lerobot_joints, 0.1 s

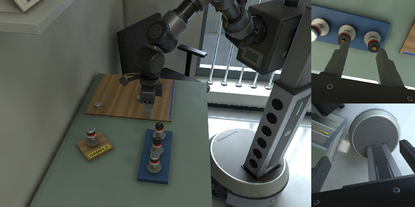R joints 140 -5 -93 112 -60 42 -142, 312 55 1075, 0 0 -100, 0 -100 0, 110. L joints 13 140 -99 94 -10 44 -53, -16 767 978, 0 0 -100, 78 -63 0, 45. Torso joints 637. Base. Camera -642 1152 1616, 64 -42 -64, -53 -85 2
{"right_j1.pos": 139.8, "right_j2.pos": -4.9, "right_j3.pos": -92.6, "right_j4.pos": 112.2, "right_j5.pos": -59.7, "right_j6.pos": 42.0, "right_j7.pos": -142.3, "right_grip.pos": 100, "left_j1.pos": 12.8, "left_j2.pos": 139.8, "left_j3.pos": -99.4, "left_j4.pos": 93.8, "left_j5.pos": -9.7, "left_j6.pos": 44.3, "left_j7.pos": -52.9, "left_grip.pos": 41, "t1.pos": 637.4, "forward.pos": 0.0, "left.pos": 0.0, "turn_left.pos": 0.0}

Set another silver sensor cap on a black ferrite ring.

{"right_j1.pos": 139.8, "right_j2.pos": -5.0, "right_j3.pos": -92.6, "right_j4.pos": 112.1, "right_j5.pos": -59.7, "right_j6.pos": 42.0, "right_j7.pos": -142.3, "right_grip.pos": 100, "left_j1.pos": 9.6, "left_j2.pos": 140.5, "left_j3.pos": -91.4, "left_j4.pos": 100.9, "left_j5.pos": -11.2, "left_j6.pos": 39.1, "left_j7.pos": -47.1, "left_grip.pos": 41, "t1.pos": 637.4, "forward.pos": 0.0, "left.pos": -0.1, "turn_left.pos": 0.0}
